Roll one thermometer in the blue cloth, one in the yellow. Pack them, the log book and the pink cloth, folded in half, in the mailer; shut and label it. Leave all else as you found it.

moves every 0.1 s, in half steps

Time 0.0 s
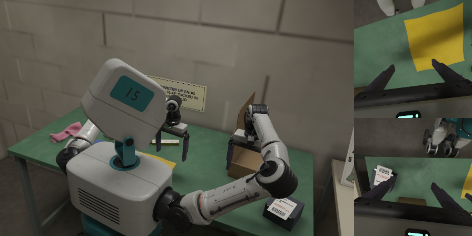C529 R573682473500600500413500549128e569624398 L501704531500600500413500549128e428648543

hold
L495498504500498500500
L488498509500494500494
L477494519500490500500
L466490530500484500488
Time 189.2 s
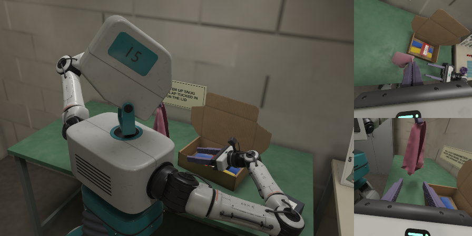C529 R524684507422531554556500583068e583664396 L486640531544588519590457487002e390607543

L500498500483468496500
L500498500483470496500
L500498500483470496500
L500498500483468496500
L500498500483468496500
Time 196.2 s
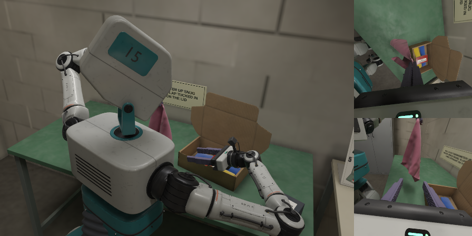C529 R524684507422531554556500583068e583664396 L486639531539591515557463574002e392602541

hold
hold
hold
hold
L501500502
R499498503500502500500 L503500503497498499500
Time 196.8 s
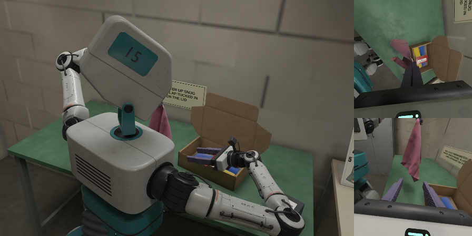C529 R524684507422531554556500583068e583664396 L487639531539591515557463574002e392602541

R498498505500506500500 L505498507
R497496508500508500500 L508498510500496500500
R495496510500510500500 L509498512500494500500
R495494510500512500500 L512496515499494498500
R494492513500514500500 L513494518499494498500
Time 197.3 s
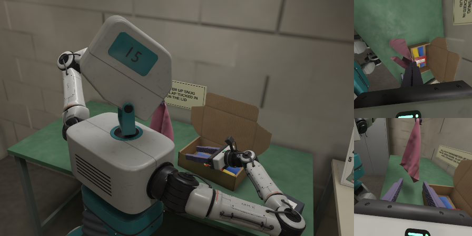C529 R523683509426531560563500578068e583663394 L489638534539591515553464576002e393602541

R493492515503516501497 L516494520499492498500
R492492518503518501500 L517494523499492498500
R493490520500520500500e505478496 L520494525497490499500
R493488520500520500500e506470500 L521494526497490499500
R493488520500522500497 L521492528499490498500
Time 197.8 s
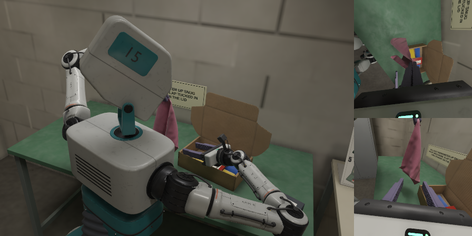C529 R521680514437530572575499566065e584659393 L494636540539591517547465581002e398600541

R491488521500522500500 L521492528499490496500
R493488520503522501500 L521494526499490498500
R496492517501518502500e506446517 L517496521499492498500
R493492509501512502500e504456516 L513496517499494498500
R489494506500508500500e502486512 L512494515499494498500e504500500
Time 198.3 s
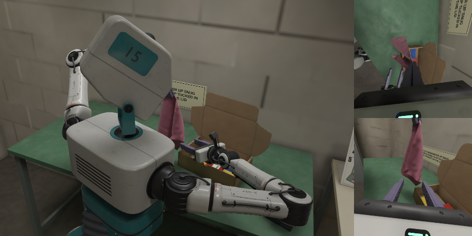C529 R519678519451529582586499552062e585646397 L499635547539590519540465585002e402599542

R491494510500510500497e499522509 L512494515499494498500e511492496
R496492517500516500500e496560512 L516494520499492498500
R496490519500522500500e494572517 L520494525499490498500
R497488520501524502500 L521494528497490499500
R497486520503522501497 L521494526497490499500
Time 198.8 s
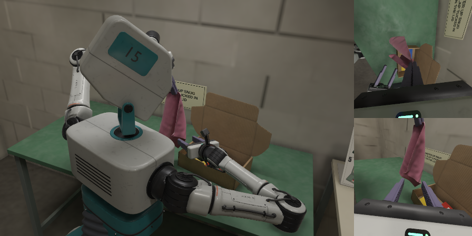C529 R517675523464529589593499538059e584659402 L503633553538590520533466588002e407598541

R496488517503520501500 L517494523499492498500
R494490513503518501500 L517494521499492498500
R494492513500514500500 L513494518499492498500
R495494510500512500500 L512496515499494498500
R497494508501510502500 L509496514499496498500
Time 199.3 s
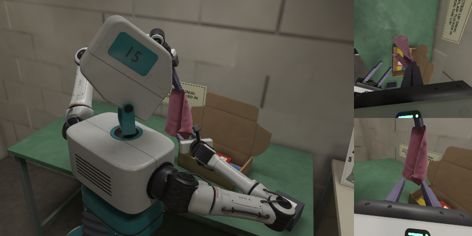C529 R516673527477528593597499524056e582668411 L507632558538590522526467591002e411597541

R498496505501508502500 L508496510500496500500
R498496505502506499500 L507498506
L504500505500498500500
hold
hold
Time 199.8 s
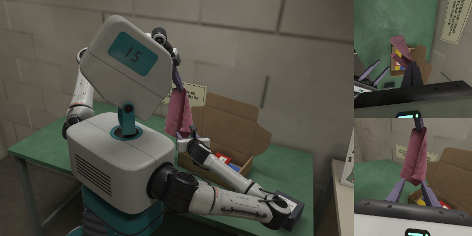C529 R515672528482527595598500519056e581670414 L509631560537590522524467591002e413597541

hold
hold
hold
hold
hold
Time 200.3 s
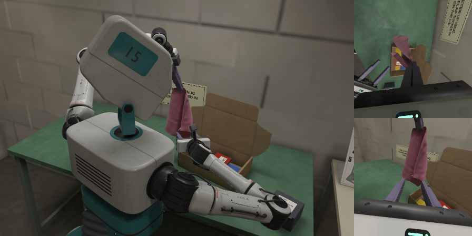C529 R515672528482527595598500519056e581670414 L509631560537590522524467591002e413597541

hold
hold
hold
hold
hold
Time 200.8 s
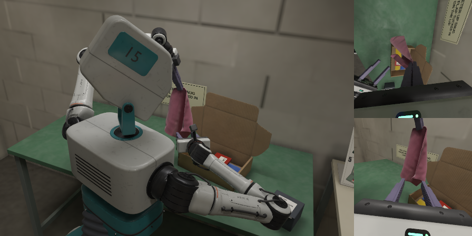C529 R515672528482527595598500519056e581670414 L509631560537590522524467591002e413597541

hold
hold
hold
hold
hold
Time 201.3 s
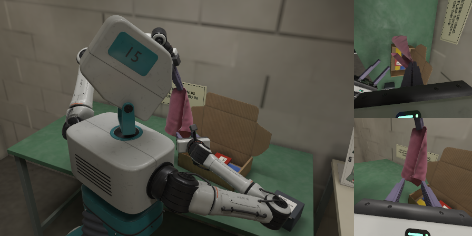C529 R515672528482527595598500519056e581670414 L509631560537590522524467591002e413597541

hold
hold
hold
hold
hold
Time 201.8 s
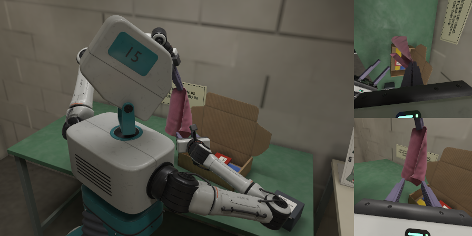C529 R515672528482527595598500519056e581670414 L509631560537590522524467591002e413597541

hold
hold
hold
hold
hold
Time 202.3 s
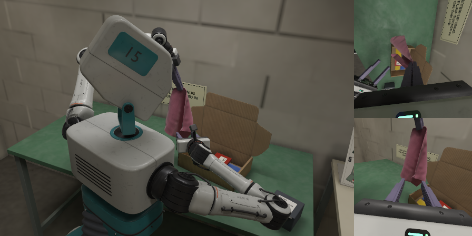C529 R515672528482527595598500519056e581670414 L509631560537590522524467591002e413597541

hold
hold
hold
hold
hold
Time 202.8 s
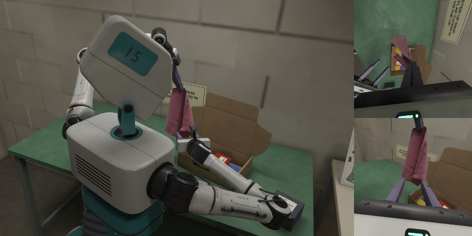C529 R515672528482527595598500519056e581670414 L509631560537590522524467591002e413597541

hold
hold
hold
hold
hold
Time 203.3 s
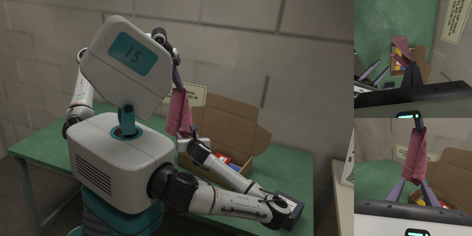C529 R515672528482527595598500519056e581670414 L509631560537590522524467591002e413597541

hold
hold
hold
hold
hold
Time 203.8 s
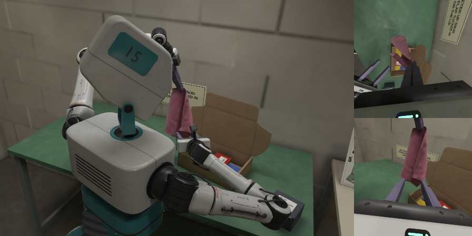C529 R515672528482527595598500519056e581670414 L509631560537590522524467591002e413597541

hold
hold
hold
hold
hold
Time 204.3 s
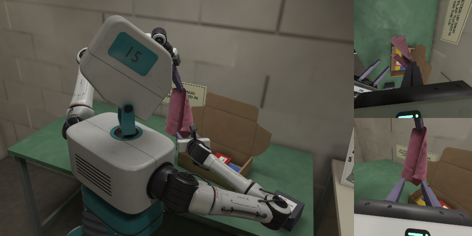C529 R515672528482527595598500519056e581670414 L509631560537590522524467591002e413597541

hold
hold
hold
hold
hold
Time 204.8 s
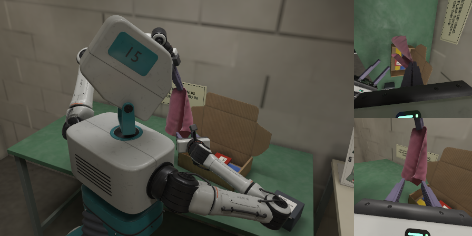C529 R515672528482527595598500519056e581670414 L509631560537590522524467591002e413597541

hold
hold
hold
R500500504
R498500507500500500497
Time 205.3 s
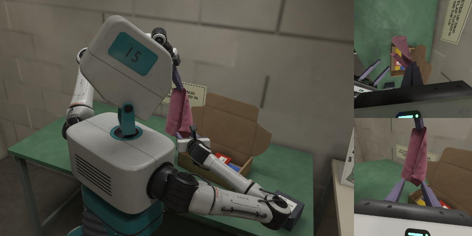C529 R515672528482527595598500519056e581670414 L509631560537590522524467591002e413597541

R498502511
R496504517
R496504523
R495504527
R494504530500500500497
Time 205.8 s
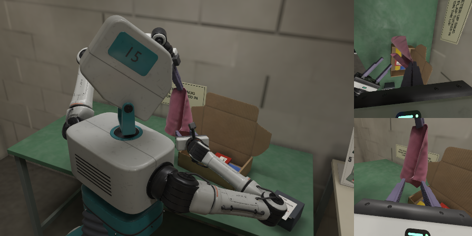C529 R514673533482527595598500519053e580671419 L509631560537590522524467591002e413597541

R494506530500502500495
R494504530
R494504530500500500500e494496528
R494504528
R495504527
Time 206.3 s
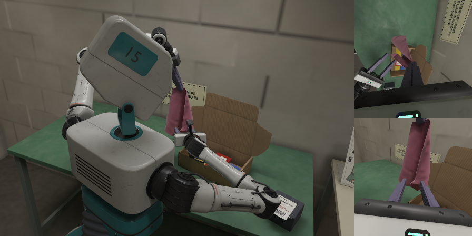C529 R512674541482527595598500518048e577672427 L509631560537590522524467591002e413597541

R494504524
R496504519500500500497
R496502512
R499502509
hold
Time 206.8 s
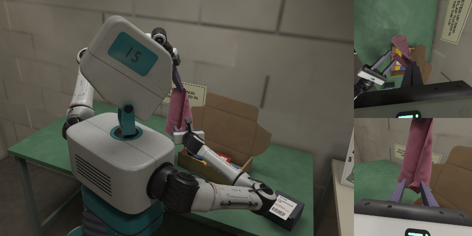C529 R511675546482527595598500518047e575673431 L509631560537590522524467591002e413597541

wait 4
R500500500500500500493
hold
hold
hold
R500500500500500500493
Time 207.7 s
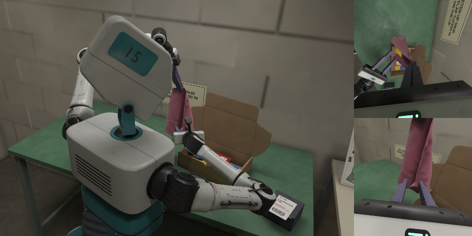C529 R511675546482527595598500518031e575673431 L509631560537590522524467591002e413597541

hold
R500500500500500500493
hold
R500500500500500500493
hold
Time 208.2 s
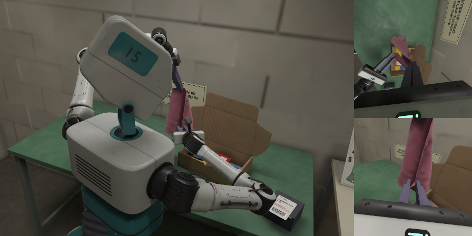C529 R511675546482527595598500518017e575673431 L509631560537590522524467591002e413597541

R500500500500500500493
hold
R500500500500500500497
hold
R500500500500500500497
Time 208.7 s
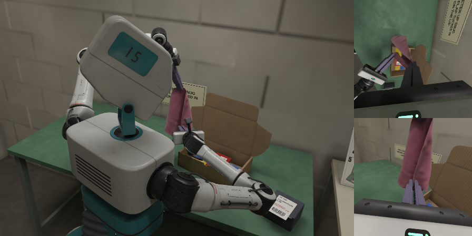C529 R511675546482527595598500518005e575673431 L509631560537590522524467591002e413597541

hold
hold
hold
hold
R500500500500500500504
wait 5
R504498499499500498500 L502500499
R506498498497498497500
R509496496497498497500 L504500499500502500500
R515492494496498495500 L506502498502502499500
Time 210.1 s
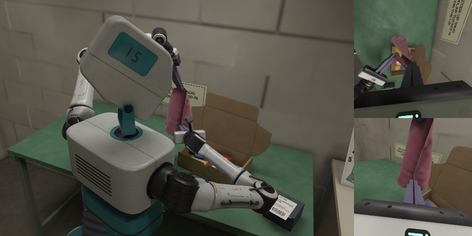C529 R512674546482529594598498519002e576671430 L509631560538590522525467591002e414597541

R521490492495496493500 L507502497502502499500
R522490492495494491500 L509502496502504499500
R528488489493494488500 L511502496501504497500
R531486486491494486500 L512504493501504497500
R535484485491492486500e520436473 L512504493502506499500
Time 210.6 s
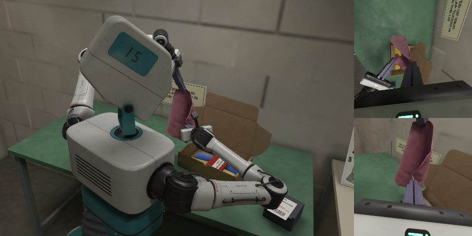C529 R519671543481536591597490524002e581660426 L512632558539589522527465590002e415597541

R539482485490492485500 L514502492502506499500
R543480484489492483500 L517502494502506499500
R542480482488490481500 L517504494504508499500
R543482484489490483500 L517504494503508497500
R543480484489492483500 L516504492503506497500
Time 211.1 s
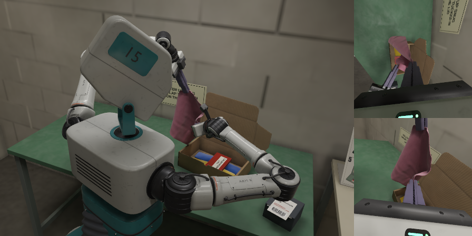C529 R530666539480546586592479533002e584644418 L516633557541588522533463587002e417597541

R545480483487492482500 L516506492504506499500
R544480481487490482500 L516506492502508499500
R542478482489490483500 L517508494502508499500
R543478484488490481500e498470490 L519508493504506499500
R543478484488490479500e497470497 L518510491504506499500
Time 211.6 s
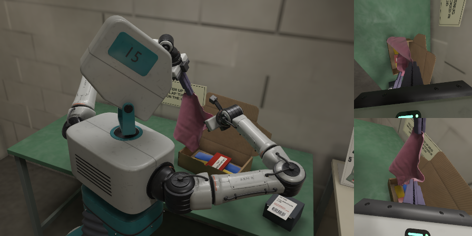C529 R543660534482560578583467544002e585636414 L521635555544587521538460583002e419598542

R542478482488490479500e497474497 L518512491504508499500
R543478484487490482500 L519514493503508497500
R543476484487490482500 L518514491503508497500
R543476484488490479500 L518514491504508499500
R545476483487490477500 L520516490502508499500
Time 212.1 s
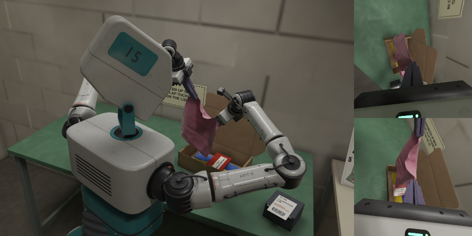C529 R555654529487571569571458556002e583629414 L526638552547586521543457579002e422599542

R543476484486490480500 L520518490502508499500
R541474484488490481500 L519516493504508499500
R537478486488492481500 L517514494504508499500
R534480487489494483500 L514512492504508499500
R528484489491494486500 L512512493
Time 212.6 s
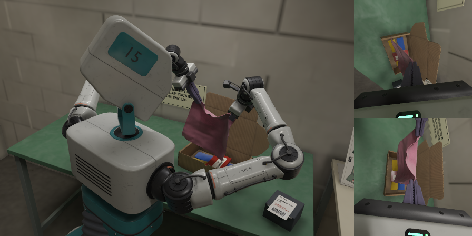C529 R565647525495580559558454567002e581623417 L531643550549585520549454574002e424601543

R526486490493494488500 L511510496501504497500
R521488492494494489500 L509508496501504497500
R517490494495496491500 L507504497502504499500
R511494496497498493500 L504504499
R507496497 L504504499
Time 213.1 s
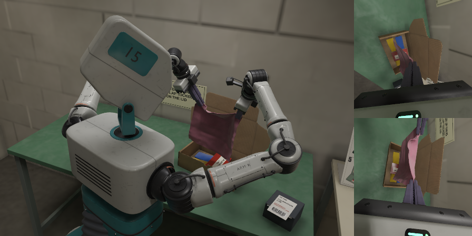C529 R571644523499583555551453572002e580621419 L533644549551584519551453572002e425602544

R504496499499500498500
hold
R500500500
hold
hold
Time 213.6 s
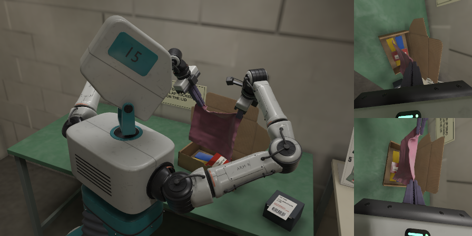C529 R571644523501584555551453572002e580620419 L534645549551584519551453572002e426602544

hold
R500500500500498500500
hold
hold
hold
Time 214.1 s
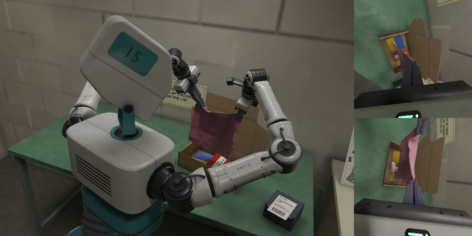C529 R571644523500584555550453572002e580620419 L534645549551584519551453572002e426602544

hold
hold
hold
hold
R500502500 L500502500
R500504500 L500504500
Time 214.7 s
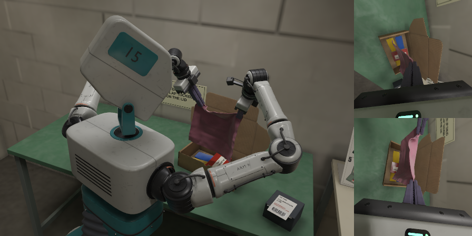C529 R571644523500584555550453572002e580620419 L534645549551584519551453572002e426602544

R500508500 L499510498
R499510498 L499514498
R499514498498500501500 L499516498
R499518498 L499518498498500501500
R499520498 L499524498e498502501
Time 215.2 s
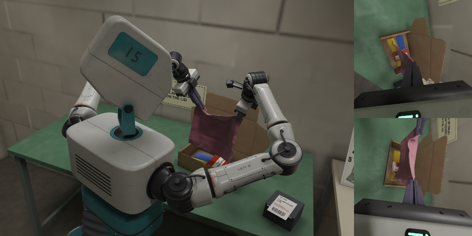C529 R571647522500584554550453573002e581622418 L533649548550584519551454573002e425603545

R499522498498500501500 L499528498
R499524496 L499528496498502501500
R499524496 L499530496
R499526498499500503500 L499530496
R499526498e503506492 L499530496499500503500
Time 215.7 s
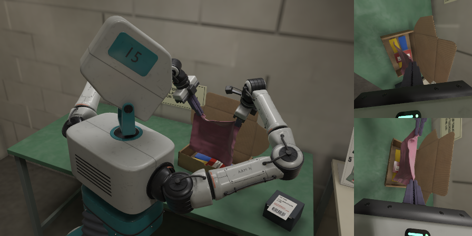C529 R571654522499585553551455573002e582625417 L533657548550585517552455573002e425605546

R499524498 L499530498
R502524499 L502528499
R503526501498500501500 L503528501
R503524503 L503528503
R505522507 L504526505
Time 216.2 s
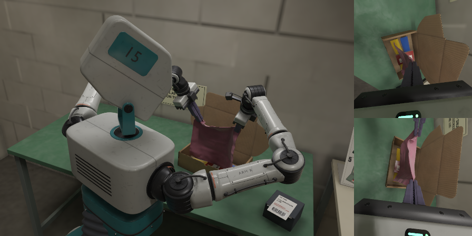C529 R571661522499585552551456573002e583627416 L533665548549585517552456573002e426608547

R505524509 L505524507
R506524511 L505524509
R508524510 L507522512
R509522512 L509522514
R509522514 L511522513
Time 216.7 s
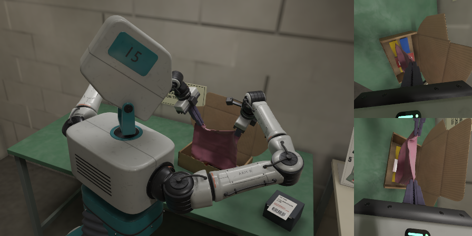C529 R573667525499585552551456573002e583630418 L535671550549586517552456573002e428611549

R510522515 L512522515
R510522515 L510522515
R510522515 L510524515
R512522515 L511522517
R512522515 L511522517
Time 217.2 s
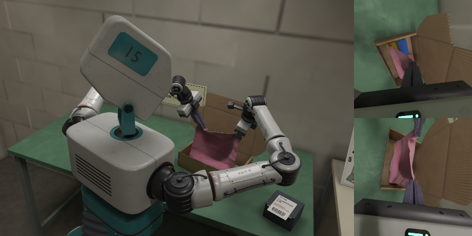C529 R576673529499585552551456574002e583633421 L538677554549585517552456573002e430614550

R513524517 L513522517
R511522517 L513522517
R513522517 L512522515
R513522517 L511522517
R511522517 L511522517
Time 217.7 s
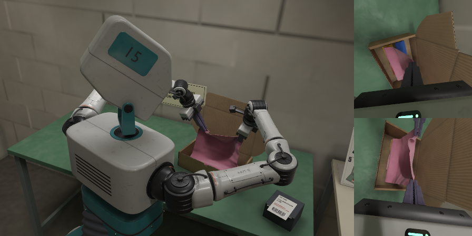C529 R580680533499585552551456574002e582635424 L541684559549586517552456573002e434618550

R511520517 L513522518
R512522515 L513522517
R512522515 L510522515
R510520515 L511518517
R510518515 L510518515
